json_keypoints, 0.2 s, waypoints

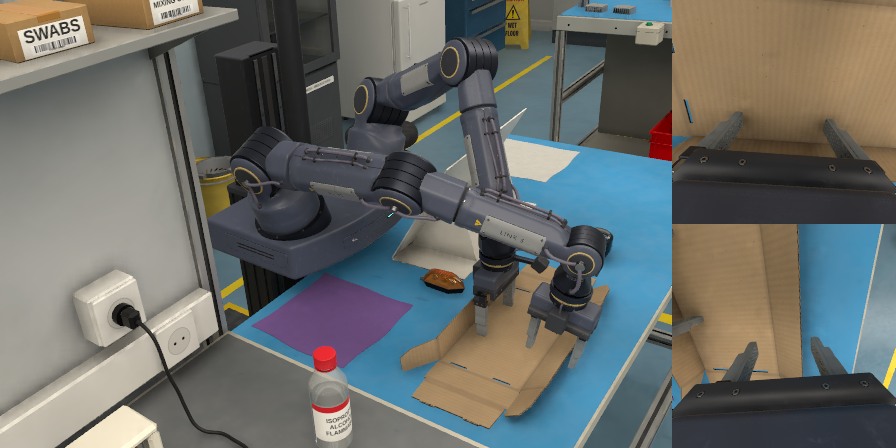R 641 -106 48, -17 0 -98, 98 4 -17, 70. L 483 -19 15, 0 0 -100, 3 -100 0, 109. Base. Camera 1032 -1103 880, -59 66 -47, 77 63 -8
{"right": {"points": [662.0, -105.3, 166.2, 596.9, -107.6, 55.8, 685.7, -103.8, 40.2]}, "left": {"points": [483.3, -18.8, 134.7, 484.8, -82.9, 14.5, 481.4, 45.9, 14.8]}, "base": [0.0, 0.0, 0.000]}

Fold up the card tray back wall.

{"right": {"points": [662.2, -108.1, 162.8, 597.0, -110.4, 52.5, 685.8, -106.6, 36.8]}, "left": {"points": [483.5, -21.4, 118.0, 485.3, -81.4, -4.5, 481.0, 48.4, 0.8]}}
